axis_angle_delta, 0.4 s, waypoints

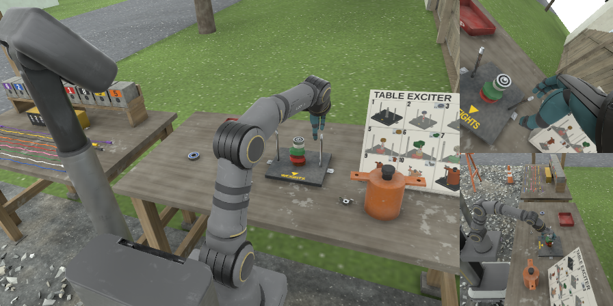R 568 -95 1000, 0 0 -100, 100 0 0, 51, tips 12 7 104, 20 71 105, 5 71 105. Base. Camera -332 -270 1532, 73 41 -54, 41 -90 -13

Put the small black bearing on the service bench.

position: 3.4 6.9 -3.4; rotation: 0.59 -0.42 0.69 0.7; gripper: 5.1; thumb: 0.0 0.0 0.0; index: 0.0 0.0 0.0; middle: 0.0 0.0 0.0
base: 0.0 0.0 0.0
